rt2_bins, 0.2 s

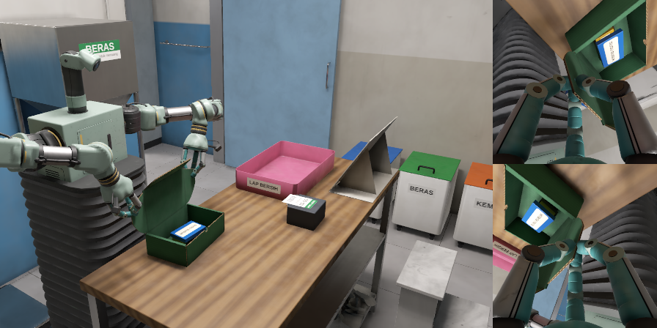R 382 -151 1033, 1 44 -90, -99 -14 -9, 0, tips 0 -8 146, 5 5 146, -5 4 146. L 368 178 1032, 5 -44 -90, 99 -7 8, 0, tips 0 10 146, 5 -4 145, -5 -3 146. Base. Camera 1236 -998 1664, -44 81 -38, 88 48 1

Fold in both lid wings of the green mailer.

0 130 128 128 127 118 154 199 128 128 128 128 128 128 128 128 128 130 128 128 129 119 102 198 128 128 128 128 128 128 128 128 128 128 128 128
